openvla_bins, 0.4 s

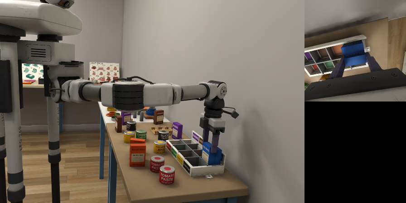R 223 174 985, -7 98 20, 27 21 -94, 59. Base. Camera 452, 6 -98 -20

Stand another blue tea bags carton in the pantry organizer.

127 137 130 128 128 128 133 128 128 128
